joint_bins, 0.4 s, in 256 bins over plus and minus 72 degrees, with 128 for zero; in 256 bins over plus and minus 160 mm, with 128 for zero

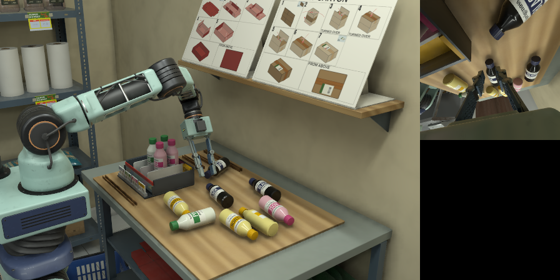R joints 7 73 57 72 -76 96 -26, 575 79 86, -9 -55 -83, 99 -15 0, 32. Torso joints 437. Base. Camera -231 -1136 726, 53 78 -34, 83 -56 -1

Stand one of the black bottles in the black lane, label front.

127 129 127 127 128 128 127 60 128 128 128 128
